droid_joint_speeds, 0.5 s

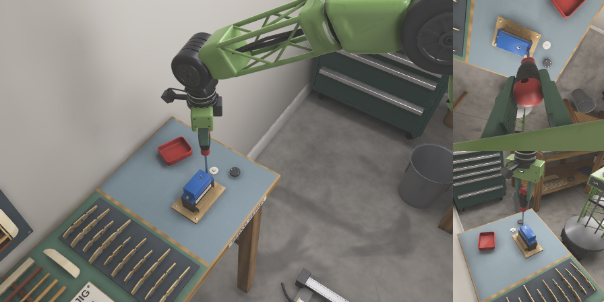R joints 4 36 89 0 55 -27, 904 -54 1089, 0 0 -100, 40 -92 0, 31. Torso joints 641. Base. Camera 599 541 1886, 24 -57 -79, -93 -37 -1

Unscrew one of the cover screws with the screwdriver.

[-0.01, 0.00, 0.00, -0.01, 0.00, 1.55, 1.00, 0.000, 0.000, 0.000, 0.000]
